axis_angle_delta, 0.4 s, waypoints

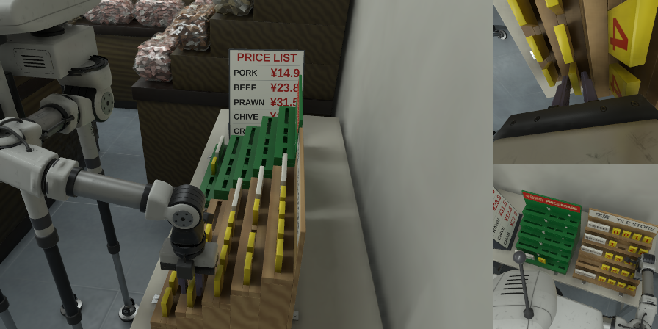R 600 -368 112, 0 -1 -100, 100 0 0, 22. Base. Camera 761 -900 783, -8 84 -54, 99 11 3

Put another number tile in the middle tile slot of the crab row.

position: -0.1 0.0 0.0; rotation: 0.65 0.09 0.76 0.3; gripper: 0.0
base: 0.0 0.0 0.0
